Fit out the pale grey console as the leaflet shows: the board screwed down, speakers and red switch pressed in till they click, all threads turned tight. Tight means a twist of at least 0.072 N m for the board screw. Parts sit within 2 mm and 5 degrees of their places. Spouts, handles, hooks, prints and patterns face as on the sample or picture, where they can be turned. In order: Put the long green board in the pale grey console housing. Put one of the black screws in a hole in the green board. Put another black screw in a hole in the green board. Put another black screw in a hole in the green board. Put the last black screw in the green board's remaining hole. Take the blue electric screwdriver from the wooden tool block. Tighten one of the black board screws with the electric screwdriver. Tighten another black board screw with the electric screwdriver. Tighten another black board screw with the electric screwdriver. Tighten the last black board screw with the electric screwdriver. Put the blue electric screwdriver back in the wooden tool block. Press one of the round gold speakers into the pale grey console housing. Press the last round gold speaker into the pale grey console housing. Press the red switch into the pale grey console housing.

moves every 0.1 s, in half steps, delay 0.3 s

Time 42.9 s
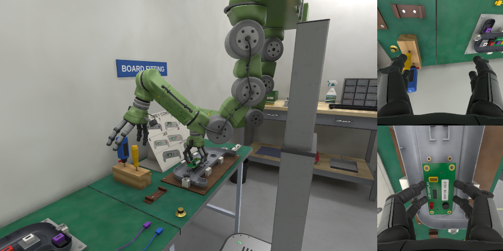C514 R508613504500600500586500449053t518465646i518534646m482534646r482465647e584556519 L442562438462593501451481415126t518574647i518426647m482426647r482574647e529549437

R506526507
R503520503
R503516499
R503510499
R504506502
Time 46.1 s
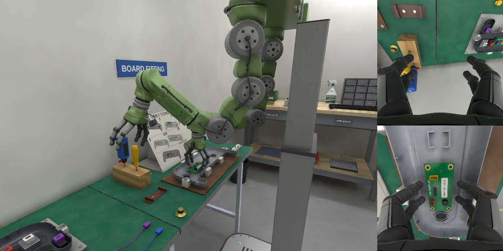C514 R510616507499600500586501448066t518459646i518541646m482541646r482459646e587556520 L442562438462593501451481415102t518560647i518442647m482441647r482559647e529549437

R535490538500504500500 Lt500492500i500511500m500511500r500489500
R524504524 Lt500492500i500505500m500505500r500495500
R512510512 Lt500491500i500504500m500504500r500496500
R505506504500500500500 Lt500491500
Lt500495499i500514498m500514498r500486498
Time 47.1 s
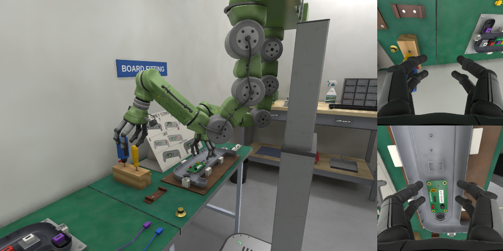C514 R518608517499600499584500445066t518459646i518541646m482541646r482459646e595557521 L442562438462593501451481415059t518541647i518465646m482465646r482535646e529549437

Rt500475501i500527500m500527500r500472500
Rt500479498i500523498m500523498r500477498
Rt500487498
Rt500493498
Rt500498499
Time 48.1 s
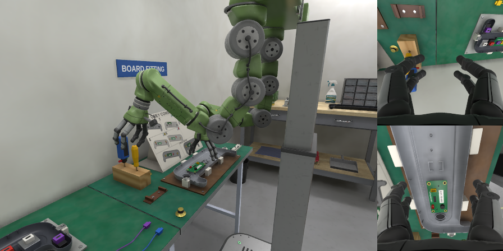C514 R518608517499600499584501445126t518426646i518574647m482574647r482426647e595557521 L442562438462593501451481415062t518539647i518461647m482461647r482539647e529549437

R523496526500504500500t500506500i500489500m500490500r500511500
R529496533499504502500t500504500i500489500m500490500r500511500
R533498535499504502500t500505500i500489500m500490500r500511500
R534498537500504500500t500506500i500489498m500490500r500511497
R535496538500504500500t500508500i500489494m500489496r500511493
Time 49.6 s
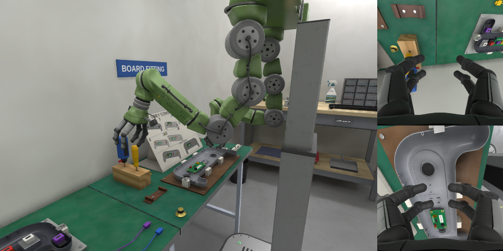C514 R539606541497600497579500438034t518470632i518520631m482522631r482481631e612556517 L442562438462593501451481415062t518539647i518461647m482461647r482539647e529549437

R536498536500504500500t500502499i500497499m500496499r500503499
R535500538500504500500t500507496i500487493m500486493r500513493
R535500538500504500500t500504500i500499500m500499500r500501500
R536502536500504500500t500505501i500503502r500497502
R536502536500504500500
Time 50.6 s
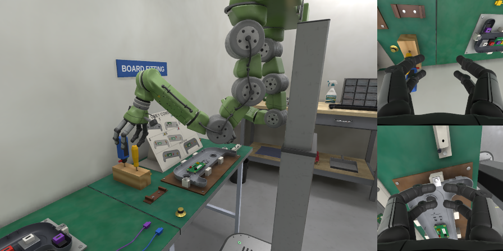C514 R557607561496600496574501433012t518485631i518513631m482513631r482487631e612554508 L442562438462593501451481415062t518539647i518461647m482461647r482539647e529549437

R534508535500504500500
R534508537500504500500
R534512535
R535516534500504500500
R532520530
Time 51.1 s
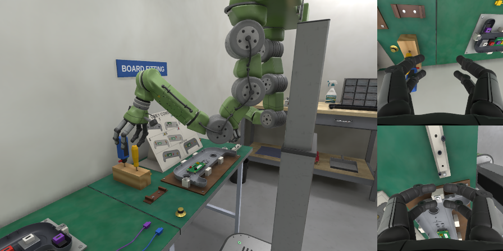C514 R566608571494600495572501430012t518486630i518514631m482513631r482486631e607555507 L442562438462593501451481415062t518539647i518461647m482461647r482539647e529549437

R525522527500502500500
R518524519500502500500
R511520509
R505514502
R503508499
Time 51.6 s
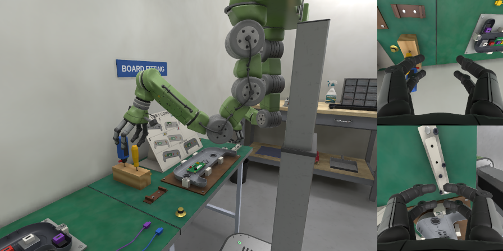C514 R573613579494600494570500429012t518486630i518514631m482513631r482486631e603556510 L442562438462593501451481415062t518539647i518461647m482461647r482539647e529549437

hold
hold
hold
hold
hold
hold
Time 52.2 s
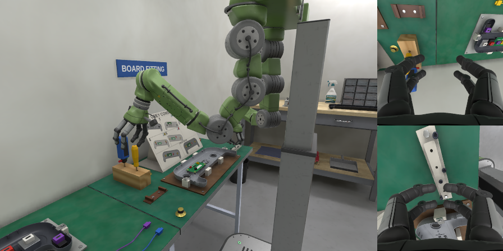C514 R574616580494600494570500428012t518486630i518514631m482513631r482486631e602556510 L442562438462593501451481415062t518539647i518461647m482461647r482539647e529549437

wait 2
R503504499
R502508496
R502514496
R502516496
R503518499
R501516498
R503512499
R503506499
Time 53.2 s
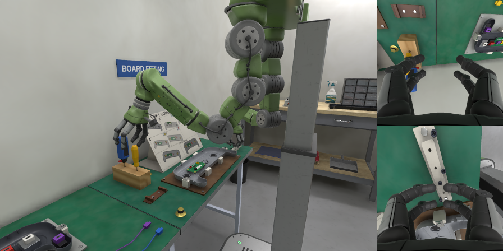C514 R574619579494600494570500428012t518486630i518514631m482513631r482486631e602556510 L442562438462593501451481415062t518539647i518461647m482461647r482539647e529549437

R503502499
hold
R501500498
hold
Rt500503500i500497500m500497500r500503500
Rt500505500i500495500m500495500r500505500
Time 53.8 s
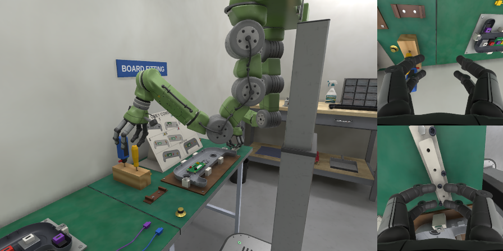C514 R574622579494600494570500428012t518486630i518514631m482513631r482486631e602556510 L442562438462593501451481415062t518539647i518461647m482461647r482539647e529549437

Rt500505500i500495500m500495500r500505500
Rt500504500i500495500m500495500r500505500
Rt500499500i500500499m500495500r500505500
Rt500500499i500497498m500499499r500501499
Rt500502498i500494497m500497497r500503497
Rt500503498i500494497m500496497r500504497
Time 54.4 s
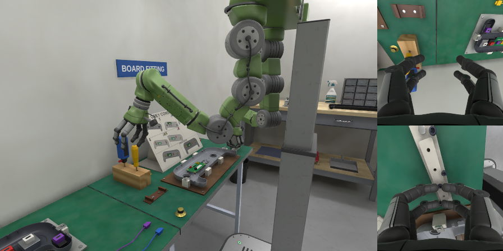C514 R574622579494600495570500428004t518491631i518510632m482508631r482491631e602556510 L442562438462593501451481415062t518539647i518461647m482461647r482539647e529549437

Rt500504498
hold
hold
hold
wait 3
R501502498
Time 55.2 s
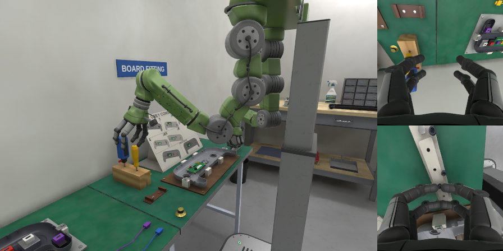C514 R574622579494600494570500428003t518490630i518509630m482506630r482494630e602556510 L442562438462593501451481415062t518539647i518461647m482461647r482539647e529549437

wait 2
R501500498
R501498498
R503494499
R503488499
R501476498500498500500
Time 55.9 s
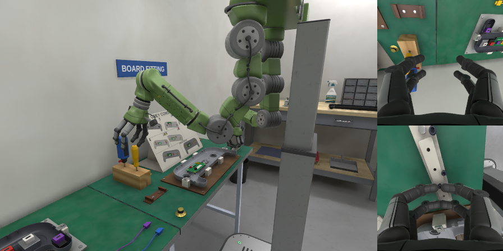C514 R574622579494600495570500428003t518490630i518509630m482506630r482494630e603556509 L442562438462593501451481415062t518539647i518461647m482461647r482539647e529549437

R496468494500494500500
R486460483502484501500
R473456468502470501500
R457460450504454500500
R445466438504442500500
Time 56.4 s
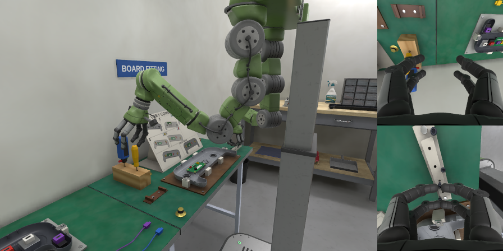C514 R574617578494600494571500429003t518490630i518509631m482506630r482494630e603556509 L442562438462593501451481415062t518539647i518461647m482461647r482539647e529549437

R438474428504434500500
R433478425504430502500
R432484423502428501500
R432486423502426501500
R432490423501426498500
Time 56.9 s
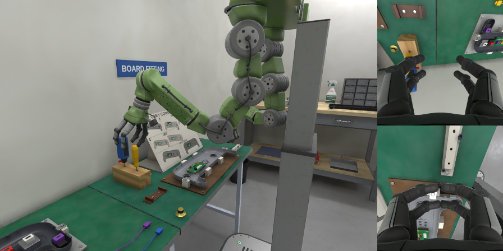C514 R562608565497600497594502465003t518490630i518509631m482506630r482494630e610554506 L442562438462593501451481415062t518539647i518461647m482461647r482539647e529549437

R432492423501428498500
R429494424500428500500
R432498423498428499500
R431498425498428499500
R430500422498428499500
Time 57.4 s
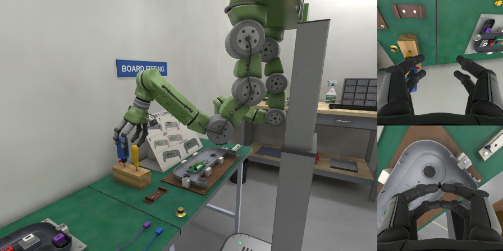C514 R544604545501600499596500530003t518490630i518509631m482506630r482494630e613555515 L442562438462593501451481415062t518539647i518461647m482461647r482539647e529549437

R430502422499426497500
R432502423497426497500
R431504425497428497500
R431508425495428498500
R431514425495428498500
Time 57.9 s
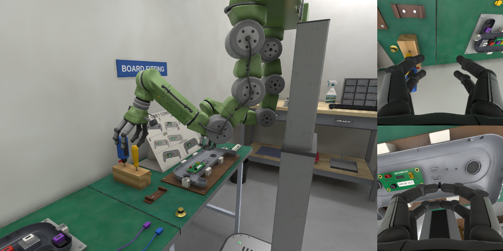C514 R526605525504600500558498582003t518490630i518509631m482506630r482494630e599556521 L442562438462593501451481415062t518539647i518461647m482461647r482539647e529549437

R436520429495432498500
R448526441496444498500
R461528456496458498500
R477526474498476499500
R490522489497488501500
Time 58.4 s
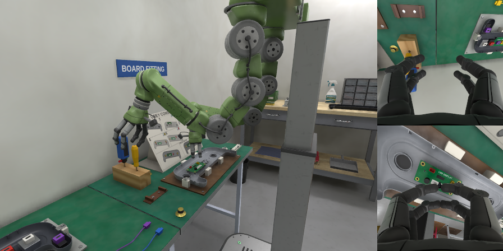C514 R509608505508600502497499600003t518490630i518509631m482506630r482494630e579553518 L442562438462593501451481415062t518539647i518461647m482461647r482539647e529549437

R499514497
hold
hold
R502498501
hold
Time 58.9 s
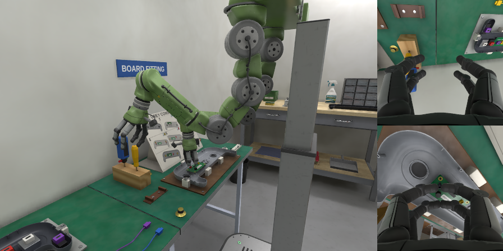C514 R503614498509600502476500597003t518490630i518509631m482506630r482494630e572552515 L442562438462593501451481415062t518539647i518461647m482461647r482539647e529549437

hold
R501498503
hold
hold
hold
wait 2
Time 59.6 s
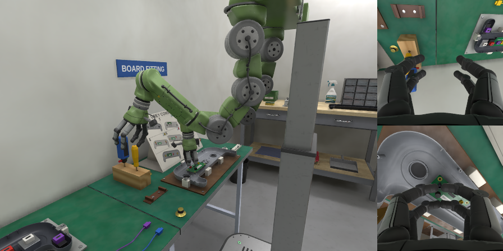C514 R502614499508600502476501597003t518490630i518509631m482506630r482494630e572552515 L442562438462593501451481415062t518539647i518461647m482461647r482539647e529549437

hold
R502500501499500497500
R502504501498500495500
R502508501498500495500
R502512501498500495500
R502516501
R502516501
R502516501
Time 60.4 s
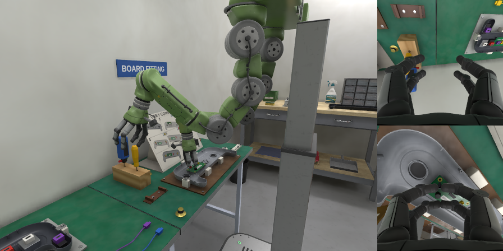C514 R502615499512599500476502597003t518490630i518509631m482506630r482494630e571551515 L442562438462593501451481415062t518539647i518461647m482461647r482539647e529549437

R502510501
R502506501
R502502501
hold
R502500501i500496498m500496498r500504498
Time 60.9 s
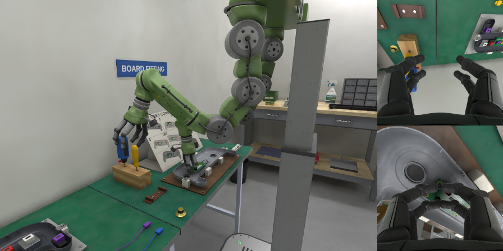C514 R502619499513599500476503597003t518490630i518509631m482506630r482494630e569551515 L442562438462593501451481415062t518539647i518461647m482461647r482539647e529549437

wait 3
Rt500501499i500501500m500499499r500501499
R501498503500500500500t500498500i500506502m500504500r500496500
Rt500495500i500509502m500507501r500493501
Rt500495501m500507501
Rt500497501
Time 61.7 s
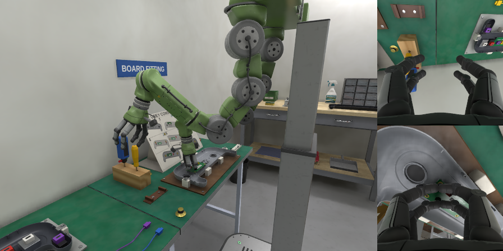C514 R502620499513599500476503597000t518491630i518505628m482506630r482494630e570551515 L442562438462593501451481415062t518539647i518461647m482461647r482539647e529549437

Rr500498500
Rr500499500
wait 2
R502494501
R504484502
R508470506500506500500
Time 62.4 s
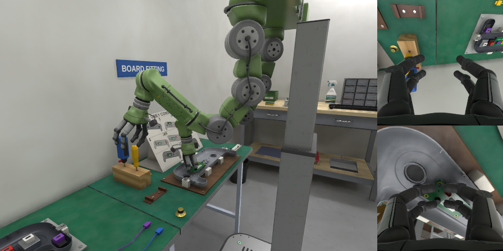C514 R502620499513599500476503597012t518486631i518514630m482514631r482486630e569551515 L442562438462593501451481415062t518539647i518461647m482461647r482539647e529549437

R516460514502518501500
R530460531505536502500
R543466546507554503500
R551474556507566503500
R556480561507572503500
